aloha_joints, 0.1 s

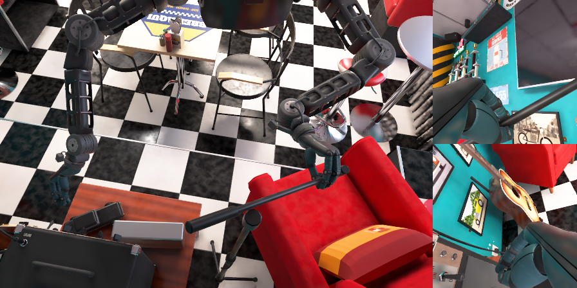R joints 54 71 -90 67 -149 33 5, 571 -702 321, 85 -3 -52, -32 -83 -47, 0, tips 14 44 123, 22 52 126, 4 50 126, -13 51 122. L joints 74 25 -88 92 -19 -82 126, 719 72 621, 88 -9 -46, -43 -55 -72, 0, tips 15 -41 124, 21 -52 125, 4 -49 124, -13 -48 122. Torso joints 585. Base. Camera 972 -276 1331, -49 11 -86, 14 99 5
[1.300, 0.431, -1.539, 1.598, -0.324, -1.438, 2.207, 0.00, 0.015, -0.041, 0.124, 0.021, -0.052, 0.125, 0.004, -0.049, 0.124, -0.013, -0.048, 0.122, 0.939, 1.239, -1.564, 1.169, -2.607, 0.573, 0.079, 0.00, 0.014, 0.044, 0.123, 0.022, 0.052, 0.126, 0.004, 0.050, 0.126, -0.013, 0.051, 0.122, 0.585, 0.000, 0.000, 0.000]

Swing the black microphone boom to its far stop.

[1.318, 0.448, -1.534, 1.621, -0.303, -1.438, 2.157, 0.00, 0.020, -0.078, 0.102, 0.019, -0.032, 0.114, 0.005, -0.039, 0.119, -0.013, -0.047, 0.122, 0.938, 1.238, -1.563, 1.169, -2.608, 0.573, 0.081, 0.00, 0.014, 0.045, 0.122, 0.022, 0.050, 0.125, 0.004, 0.049, 0.125, -0.013, 0.050, 0.122, 0.586, 0.000, 0.000, 0.000]
